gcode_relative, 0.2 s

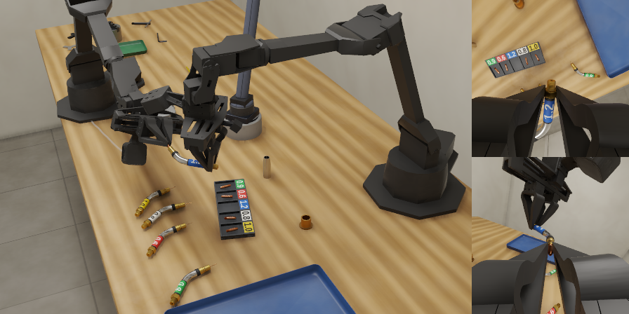R 405 72 201, 52 85 -3, 80 -47 37, 5. L 427 182 199, -1 -6 -100, 96 27 -3, 13. Camera 1176 711 789, -72 -45 -53, -51 86 -5

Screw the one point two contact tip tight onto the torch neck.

T1 G91 G1 X0.0 Y0.0 Z0.0 A1.3 B2.2 C-0.2 S0.0
T2 G91 G1 X0.0 Y0.0 Z0.0 A0.0 B0.0 C0.0 S3.0
